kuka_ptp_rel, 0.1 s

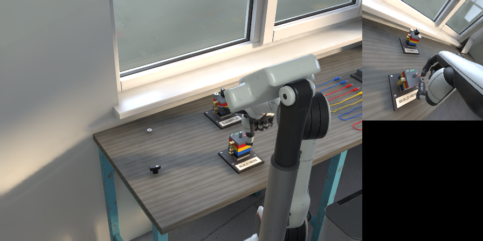R joints 25 -7 132 -43 25 42, 497 -237 96, 2 -4 -100, 72 -69 4, 10, tips 22 44 154, 29 87 157, 9 63 98, -14 59 89, -30 58 79. Torso joints 348. Base. Camera -514 642 1128, 70 -41 -59, -50 -86 0

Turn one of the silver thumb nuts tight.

GRIP(1.2)
SET_thumb({thumb_x -2.4, thumb_y 2.7, thumb_z 0.4})
SET_index({index_x 2.8, index_y -2.0, index_z 0.2})
